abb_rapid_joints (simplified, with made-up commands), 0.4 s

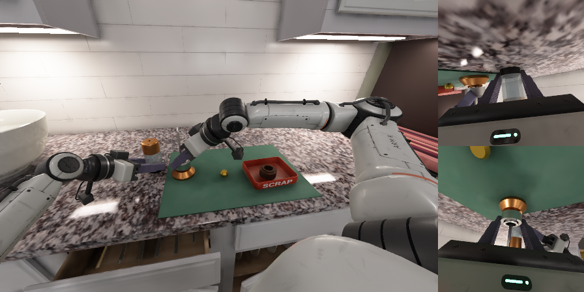R joints 130 76 -121 125 74 -55 42, 524 -288 58, 69 17 -71, -24 97 0, 54. L joints 72 -8 -57 50 82 -49 -34, 619 -238 20, 25 -83 -50, 96 29 0, 52. Torso joints 268. Base. Head -46 29. Camera 133 -65 350, 61 -63 -48, -72 -70 0
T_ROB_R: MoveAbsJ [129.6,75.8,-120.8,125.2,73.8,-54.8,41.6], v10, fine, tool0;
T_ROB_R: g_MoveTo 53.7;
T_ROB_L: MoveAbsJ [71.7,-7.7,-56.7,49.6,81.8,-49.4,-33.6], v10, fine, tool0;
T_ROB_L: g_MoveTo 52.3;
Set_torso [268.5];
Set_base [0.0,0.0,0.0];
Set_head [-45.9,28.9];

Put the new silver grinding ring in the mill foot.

T_ROB_R: MoveAbsJ [128.4,76.1,-121.2,125.3,72.3,-53.8,42.2], v30, fine, tool0;
T_ROB_R: g_MoveTo 40.5;
T_ROB_L: MoveAbsJ [71.6,-7.8,-56.6,49.3,82.0,-49.4,-33.8], v10, fine, tool0;
T_ROB_L: g_MoveTo 40.4;
Set_base [0.1,0.0,0.0];
